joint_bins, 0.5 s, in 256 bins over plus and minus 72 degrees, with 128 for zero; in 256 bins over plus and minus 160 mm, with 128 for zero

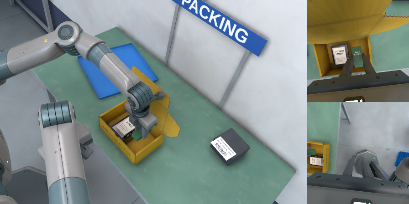R joints 140 54 -92 132 -44 102 -25, 331 -265 1059, 2 -7 -100, -96 -28 0, 26. L joints 115 -6 -106 72 111 -82 90, 626 -138 915, 13 4 -99, 28 -96 0, 34. Torso joints 521. Base. Camera 308 -636 1827, 37 52 -77, 89 -45 12

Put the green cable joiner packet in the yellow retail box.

128 128 128 128 128 128 128 52 124 128 126 131 124 132 131 63 128 128 128 128
